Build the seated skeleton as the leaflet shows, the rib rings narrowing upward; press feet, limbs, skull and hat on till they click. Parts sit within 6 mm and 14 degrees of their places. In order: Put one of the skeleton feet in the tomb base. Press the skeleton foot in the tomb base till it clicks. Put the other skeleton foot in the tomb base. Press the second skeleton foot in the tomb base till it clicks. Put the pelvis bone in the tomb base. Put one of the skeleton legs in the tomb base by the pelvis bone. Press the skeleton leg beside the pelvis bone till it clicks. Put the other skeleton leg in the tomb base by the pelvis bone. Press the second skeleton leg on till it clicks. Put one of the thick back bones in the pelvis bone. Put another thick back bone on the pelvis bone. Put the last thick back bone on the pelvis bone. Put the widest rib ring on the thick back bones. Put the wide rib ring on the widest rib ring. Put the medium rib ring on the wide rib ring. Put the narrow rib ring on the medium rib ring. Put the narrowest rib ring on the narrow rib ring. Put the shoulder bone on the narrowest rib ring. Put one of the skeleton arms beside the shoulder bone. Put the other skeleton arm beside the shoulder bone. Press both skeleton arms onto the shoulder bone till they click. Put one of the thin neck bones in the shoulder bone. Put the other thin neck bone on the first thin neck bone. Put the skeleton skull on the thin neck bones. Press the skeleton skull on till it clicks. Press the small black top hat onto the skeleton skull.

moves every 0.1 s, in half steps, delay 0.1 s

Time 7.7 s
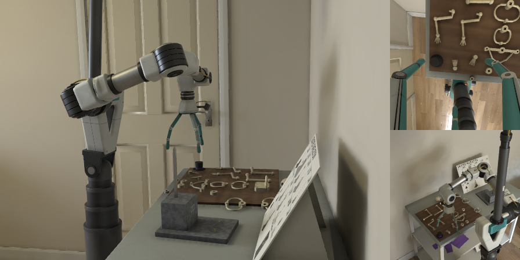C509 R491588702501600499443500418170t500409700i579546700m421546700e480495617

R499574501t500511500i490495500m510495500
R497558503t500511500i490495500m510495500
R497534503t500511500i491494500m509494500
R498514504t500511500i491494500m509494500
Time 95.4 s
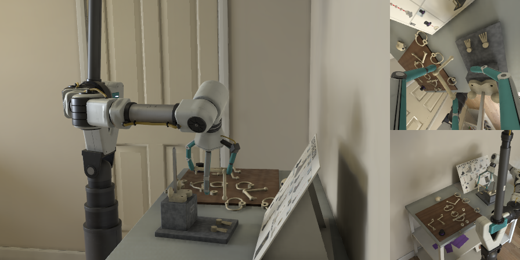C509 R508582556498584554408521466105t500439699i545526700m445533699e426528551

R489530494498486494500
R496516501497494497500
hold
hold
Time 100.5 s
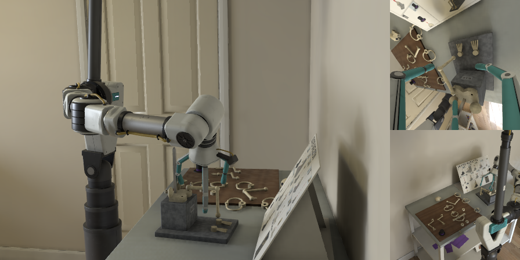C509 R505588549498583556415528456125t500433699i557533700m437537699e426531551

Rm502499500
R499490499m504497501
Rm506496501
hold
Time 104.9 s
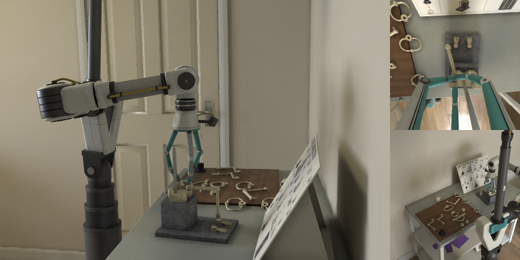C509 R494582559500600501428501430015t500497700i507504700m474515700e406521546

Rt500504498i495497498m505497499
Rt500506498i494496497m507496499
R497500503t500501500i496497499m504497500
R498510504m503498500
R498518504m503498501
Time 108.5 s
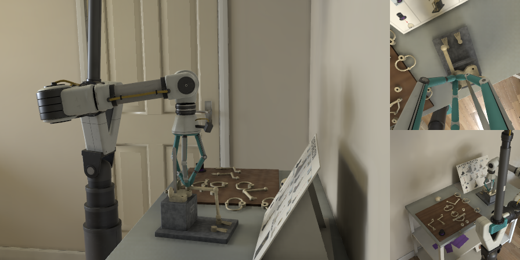C509 R494585559500600500407500463000t500496699i506504700m495504699e406522546

R493536498
R493542498502500506500
hold
R493540498
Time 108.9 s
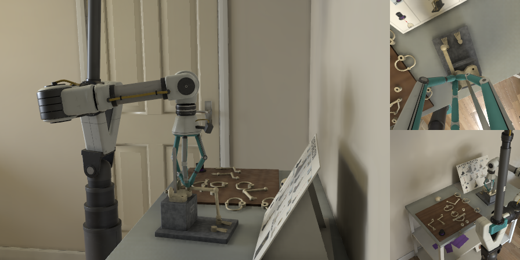C509 R494585559500600501407500463000t500496699i506504700m495503698e407523546

hold
hold
R493526501500500503500
R494514502499500501500
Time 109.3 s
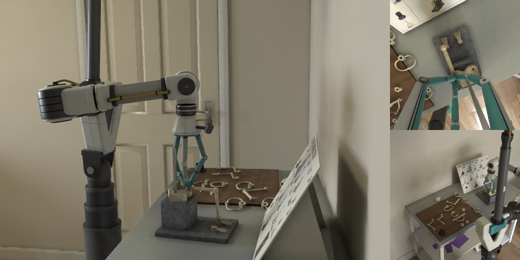C509 R494585559500600501407500463000t500496698i506504699m495504698e407523546

R496502504
R496490504500500500500
R497484505
R497478505
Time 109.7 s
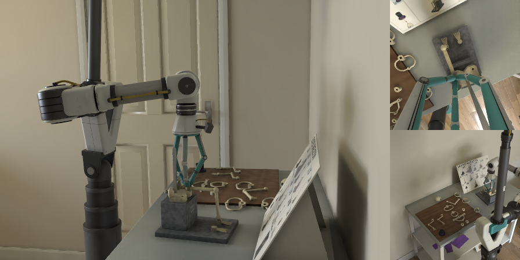C509 R494585559500600500407500463000t500496699i505503700m495503699e406523546

R497478505499500499500i488493495
R500484506t500510497i487492495m510494496
Ri486491494m511493495
Rt500512496i484490493m513492494
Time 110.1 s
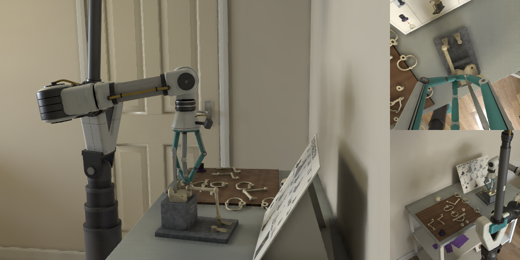C509 R494582559500600500407500463000t500497699i505504700m495504699e406522546

Rt500513495i483489492m514491493
Ri482489491m515490493
R498484504500494497500t500504497i490493494m507495496
R498464504502486493500t500473503i519510502m480511503
R506450519501474486500t500451503i548527501m452527502
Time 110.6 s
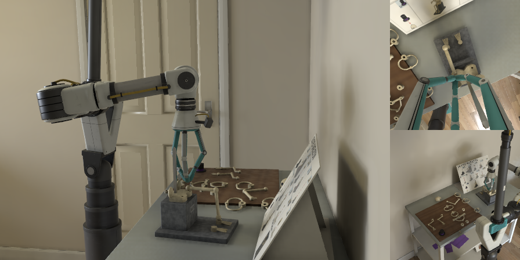C509 R494581559501600500408501461000t500495699i505503700m495503699e406522546

R517452538500460479500t500443502i555532501m446532501
R532468557499448474500t500459497
R542490569498444470500t500481497i515509497m486508497
R544508574496442469500
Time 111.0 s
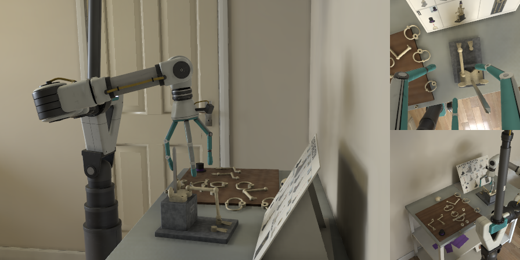C509 R499574567515599502424513437125t500431700i560535700m440535700e404521546

R542518572493442468500
R540522569491442468500
R538524568489444467500
R537528566486444467500
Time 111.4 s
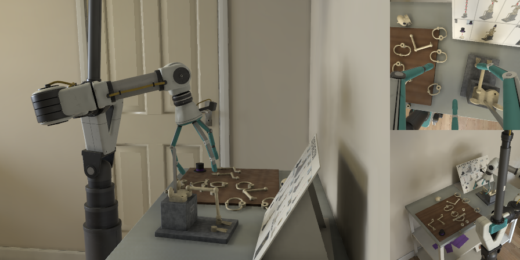C509 R507577578530595505449520416126t500431700i560535699m440535699e403523546

R536530565484446466500
R536530565481446466500e487514498
R537532563480448465500e489508499
R537534563477450465500e494512500
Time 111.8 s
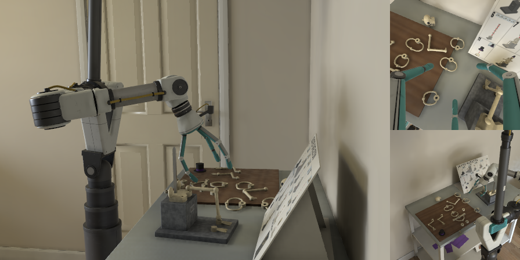C509 R515582589546588508484518403126t500431700i560535699m440535699e401526545

R536534565474450464500
R537538566471452464500
R540538566470454463500
R540538566467456463500
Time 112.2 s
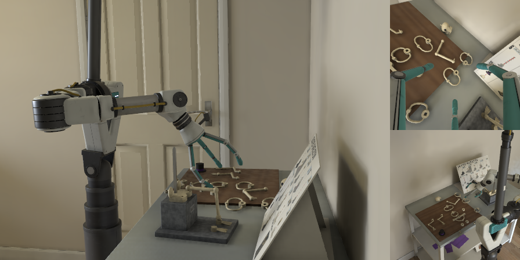C509 R523588600561578511515502401126t500431700i560535699m440535699e402528545

R540540569467456463500
R544542568465460464500
R550546563464462465500
R551542549468470470500e548524509
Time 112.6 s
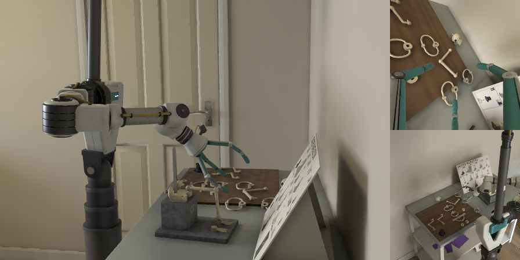C509 R531595611574566514537476410126t500431700i560535699m440535699e408532546

R545536533477478477500e540518510
R531524518485488486500
R518512508
hold
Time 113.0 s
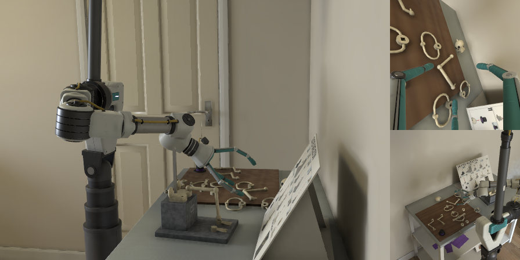C509 R539600616580558515544460420126t500431700i560535699m440535699e416535548

R500500503
hold
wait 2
R511508506
R524518509
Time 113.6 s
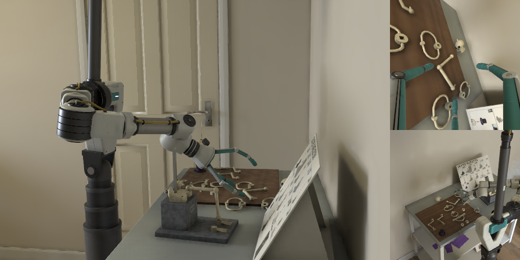C509 R540601616580558515544459420126t500431700i560535699m440535699e417536548

R535526509
R538526509
R532522509
R526518509
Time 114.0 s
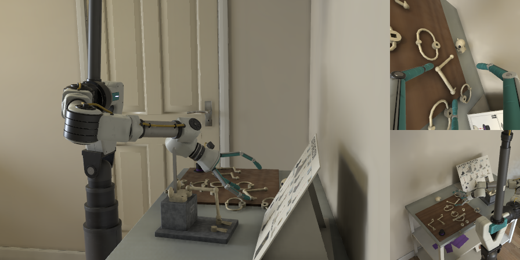C509 R545605617580558515544459420126t500431700i560535699m440535699e422538550

R515510505
R507504505t500499500
hold
Rt500498500m499500501
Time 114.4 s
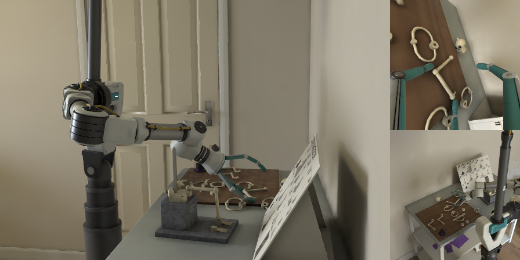C509 R548607618580558515544459420125t500431699i560535699m440535699e426539551

hold
Rt500502500i497498500m503497500
Rt500508500i492495500m508494500
Rt500503500i497498500m502498500
Rt500508500i491495500m507496500
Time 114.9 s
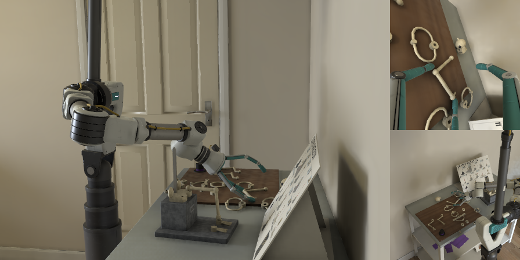C509 R548607618580558515544460420115t500436699i555532699m445532699e426539551

Rm506495500
Rt500507500i493496500m508494500
Rt500508500i495497500m508492500
hold
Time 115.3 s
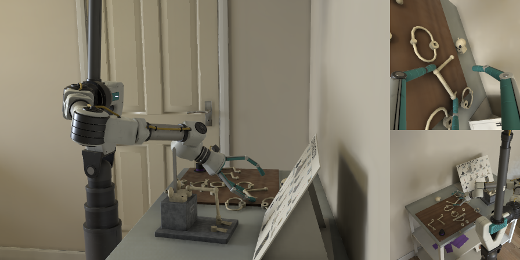C509 R548607618580558515544459420108t500438699i549528699m446533699e426539551

R499498501m507492500
hold
hold
hold
R499498501
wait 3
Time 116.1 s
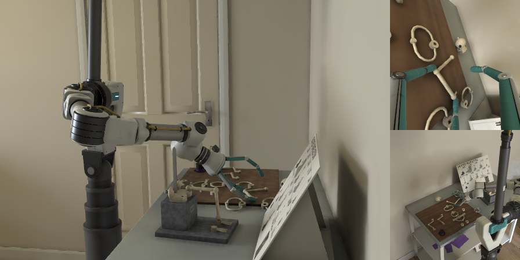C509 R548607618580558515544459420105t500438699i545526699m446534699e426539551

R499496501
R499494501
R500490503
R500486503
R500480503501500499500
R499464499507504502500m506491500
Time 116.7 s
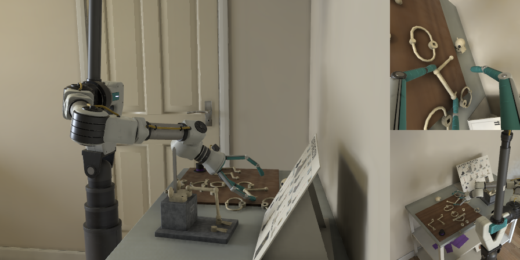C509 R549606618580558515544459420105t500438699i545526699m446534699e426539551

R498444491515506508500
R496426469527514516500
R495418443540520521500
R492418416549526526500
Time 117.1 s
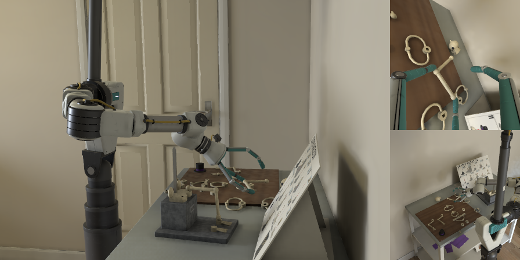C509 R548597615578561517542471414106t500438699i545526699m446533699e423535550

R491422402553528530500
R491428396555530532500e453484489
R492430397555532535500
R489434400553534536500
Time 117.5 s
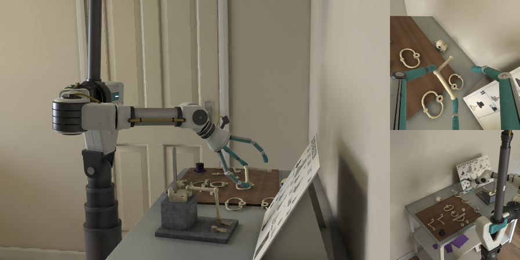C509 R546585598570568524528506404106t500438699i545526699m446533699e414530547

R486436403552534537500
R479444404549536540500
R472450405546538540500
R462460406544540541500
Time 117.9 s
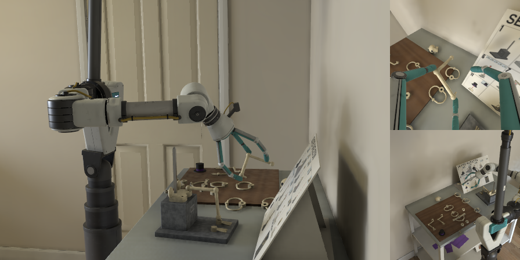C509 R543575580559574532502539408105t500438699i545526699m446533699e412528547

R455468406543540542500
R445478407540540545500e499486501
R437488414538540546500
R429498419534542547500
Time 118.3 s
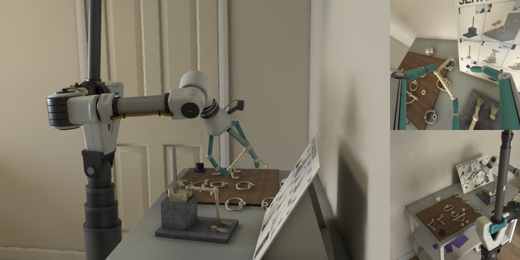C509 R533571562546579540464558427105t500438699i545526699m446533699e412526547

R421506423532542549500
R415514428530544549500
R411522432528544550500
R405528435527544551500
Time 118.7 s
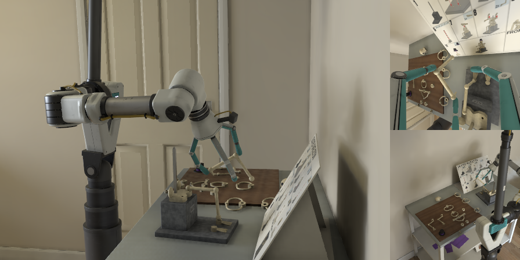C509 R520573550535582545435556448105t500438699i545526699m446533699e410525547

R402532434524542551500
R409540439521540548500
R422548448517536544500
R448552466511526533500
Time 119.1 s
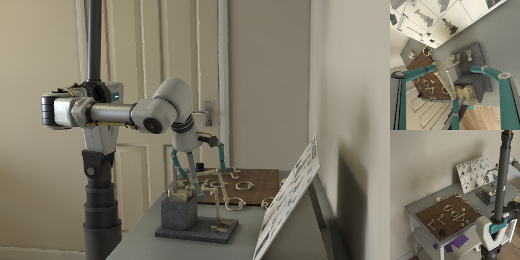C509 R503580539522584550411539475105t500438699i545526699m446533699e408526546

R473548484506516522500
R490532498502508511500
R497516503500504506500
hold
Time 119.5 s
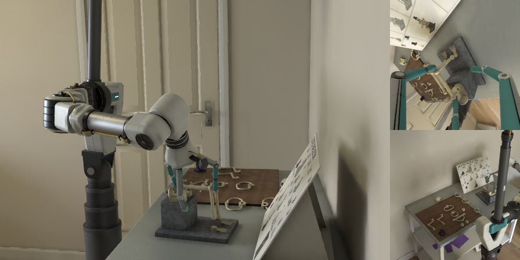C509 R498588536517584552405528486105t500438699i545526699m446533699e409528546

hold
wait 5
R497496505
hold
hold
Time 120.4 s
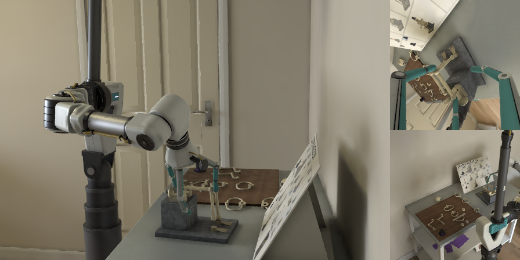C509 R498588536516584551405527486105t500438699i545526699m446533699e409529546

hold
R498500504504500499500
R499504501509498498500
R499508501
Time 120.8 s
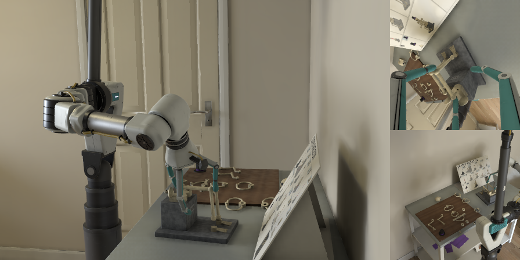C509 R498588536516584552405527486105t500438699i545526699m446533699e409529546

R500508503
R498506504
R498504504
R498502504
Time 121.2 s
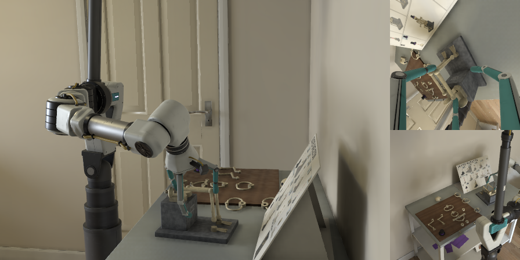C509 R498590536517582555405528486105t500438699i545526699m446533699e410530546

R497502505
hold
R496500501
R499504501
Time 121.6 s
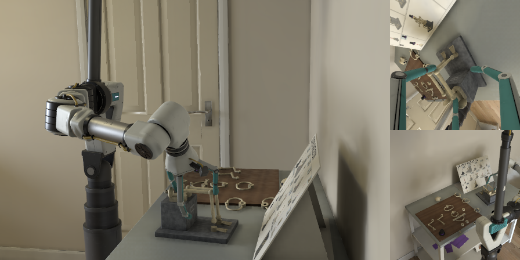C509 R498591536517582555405528486105t500438699i545526699m446533699e410530546

R500508503
hold
R498502504
hold
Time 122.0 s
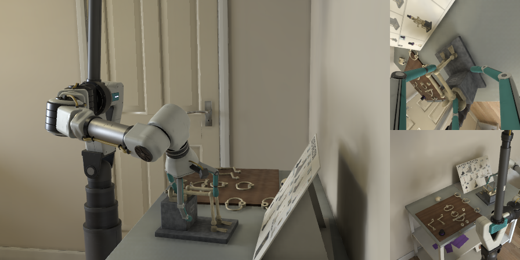C509 R498592536517582555405528486106t500438699i545526699m446533699e410531546

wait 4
Rt500504500m504496500
Rt500501500m500500501
Rt500499500i501501500m499500500
Rt500498500i502501500m498500500
Rt500497500i503502500m498500500
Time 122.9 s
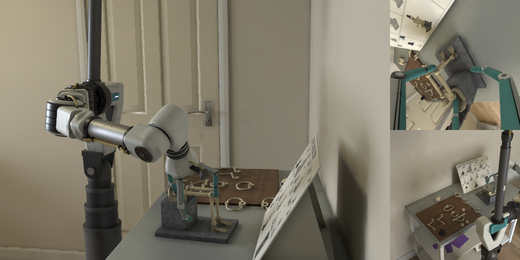C509 R498592536517582555405528486108t500437699i546527699m444535699e410531546

Rt500497500i503502500m497501500
Rt500495500i509505500m495502500
Rt500498500i510506500m497501500
R497496503i508504500m500499500
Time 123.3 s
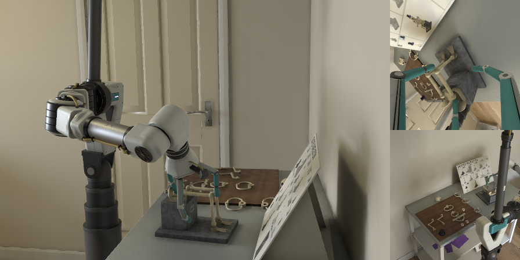C509 R498592536517582555405528486116t500433699i550529699m441535699e410531546

Rm502498500
hold
hold
R499492501
R497488500
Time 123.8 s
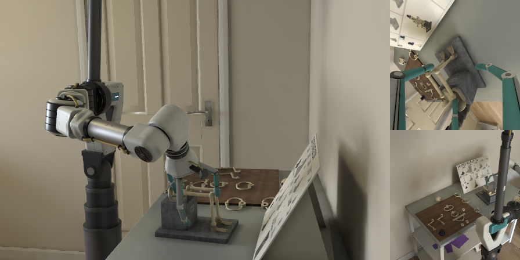C509 R498592536517582555405528486121t500433699i558533699m441534699e410531546

R495480494
R492472488
R493466483e522486504
R493466483
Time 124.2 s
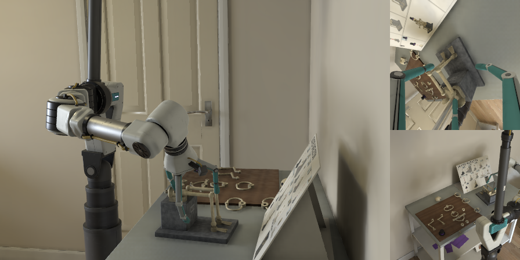C509 R498589534517582555405529486121t500433699i558533699m441534699e411530546

R494470487
hold
hold
hold
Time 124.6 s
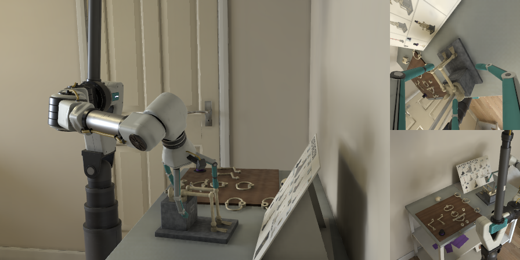C509 R497585531517582555405529486121t500433699i558533699m441534699e412528547

hold
R495492510494496500500t500506500i495497500m504497500
R493488517489494499500
R490484522485490498500t500506500m504497500
R490484525482490497500t500506500i495497500m505497500
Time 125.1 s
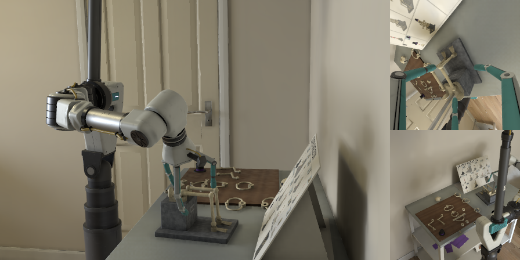C509 R496584532516584552406528483112t500438699i553531699m445532699e411527547

R490484525480488499500t500506500
R493482525480488499500t500506500i495497500m505498500
R491482526479486500500t500506500i495497500m505498500
R490482525479486500500t500506500i495497500m505497500
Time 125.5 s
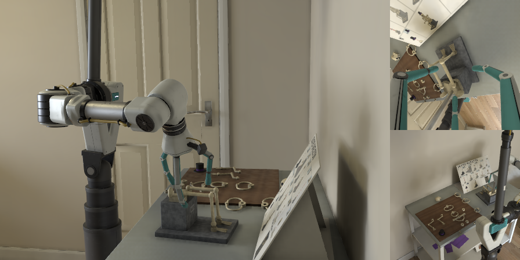C509 R495582535513589543407526473099t500445699i548528699m450529699e405525546

R490484525479486500500t500506500i495497500m504497500
R493484525479486500500t500505500i495497500m504497500
R493484525480486502500t500505500i496498500m504497500
R493484525480484502500t500505500i496498500m504498500
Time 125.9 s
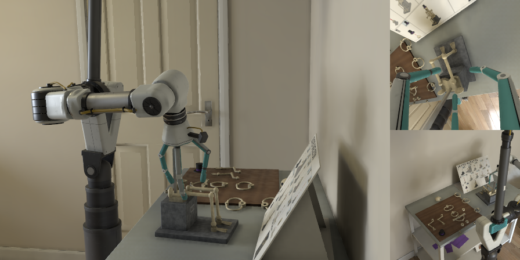C509 R493580538510594532410522462085t500453699i542524699m456525699e402523545

R491484524480484502500t500505500i496498500m504498500
R491486524479484503500t500505500i496497500m505498500
R490488525479486503500t500505500i496497500m504498500
R491490526480486504500t500504500i496498500m504498500
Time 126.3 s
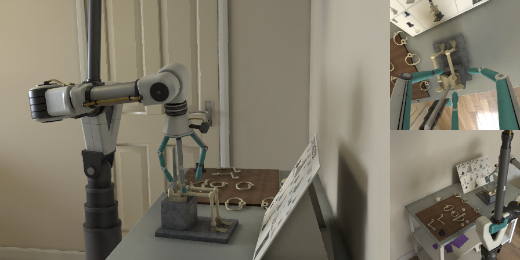C509 R492579541506598520414516452073t500459699i538521699m461523699e401521545

R491494526480486504500t500504500i496498500m504497500
R491498526481484503500t500504500i496498500m504497500
R493504522481486503500t500504500i496498500m504497500
R495508518484488503500t500504500i496498500m504498500
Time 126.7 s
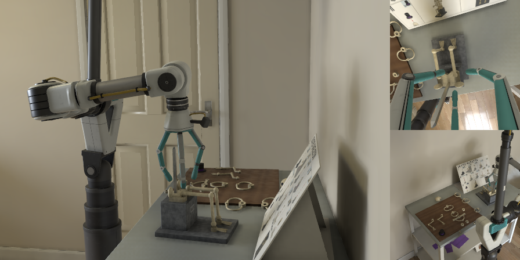C509 R490578544503600509418508443062t500465699i533519699m465520699e400520546

R495514512487490503500t500504500i496498500m504498500
R498516510490490504500t500504500i496497500m504498500
R498510507491492502500t500504500i496497500m504498500
R498504504496496501500t500504500i496497500m504498500
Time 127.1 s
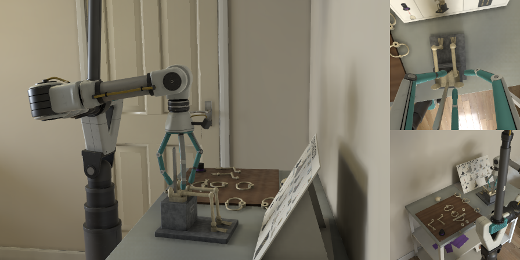C509 R490581546501600501422501437052t500470699i528516699m470517699e400520546

Rt500504500i496498500m504498500
Rt500504500i496498500m504498500
Rt500504500i496498500m504497500
Rt500504500i496498500m504497500
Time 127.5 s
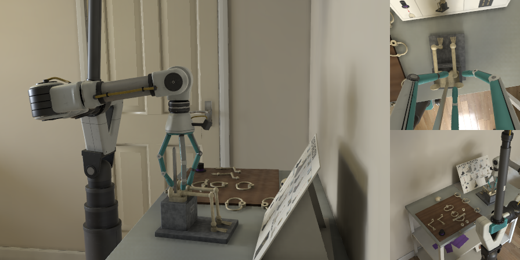C509 R490582546500600500423500437041t500475699i523513699m475515699e401520546

Rt500504500i496498500m504498500
Rt500504500i496498500m504498500
Rt500504500i496498500m504498500
Rt500504500i496498500m504498500
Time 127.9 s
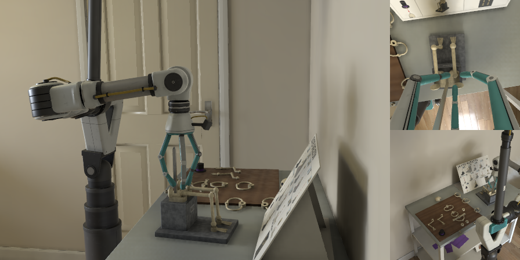C509 R490582546500600500423500437030t500480699i518511699m480512699e401520546

Rt500504500i496498500m504498500
Rt500504500i496498500m504498500
Rt500504500i496498500m504498500
Rt500504500i496498500m504498500
